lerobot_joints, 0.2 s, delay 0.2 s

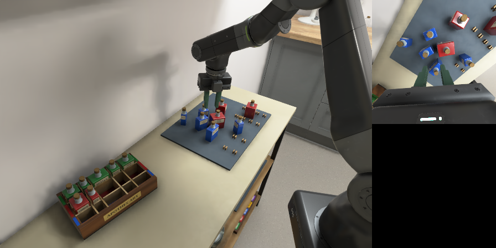R joints 40 45 75 1 60 30, 443 -409 140, 1 1 -100, -95 -32 -1, 30. Torso joints 470. Base. Camera 432 375 638, 10 -79 -61, -99 -16 4
{"j1.pos": 40.3, "j2.pos": 45.1, "j3.pos": 75.1, "j4.pos": 0.5, "j5.pos": 59.8, "j6.pos": 30.5, "grip.pos": 28, "t1.pos": 469.6, "forward.pos": 0.0, "left.pos": 0.0, "turn_left.pos": 0.0}

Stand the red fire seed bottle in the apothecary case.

{"j1.pos": 45.1, "j2.pos": 47.8, "j3.pos": 73.7, "j4.pos": -0.2, "j5.pos": 58.2, "j6.pos": 22.7, "grip.pos": 28, "t1.pos": 469.6, "forward.pos": 0.1, "left.pos": 0.1, "turn_left.pos": 0.0}
